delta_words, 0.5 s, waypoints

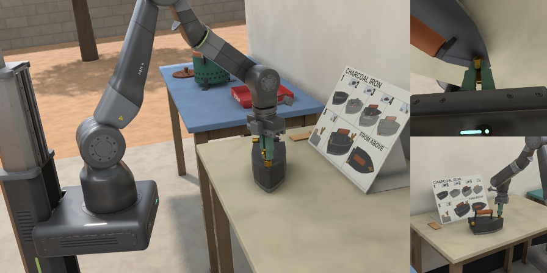R 125 557 1251, 0 100 0, 59 0 -81, 7. Camera 1469, -4 36 93, 99 10 0

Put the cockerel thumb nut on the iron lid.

R right 1 ccw 14 open 43
